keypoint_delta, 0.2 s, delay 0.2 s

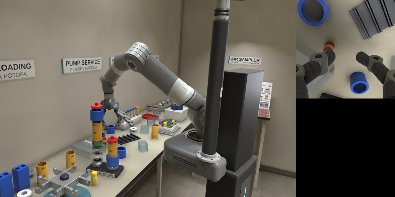R -211 474 1314, 4 100 1, 99 -5 13, 36, tips 0 -30 176, 30 125 156, 0 29 178, -30 124 157. Base. Camera 595, 1 22 98, 100 -3 0

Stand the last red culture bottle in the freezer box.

R464507472495501503505501496t500500500i500500500m500500500r500500501 B500500500
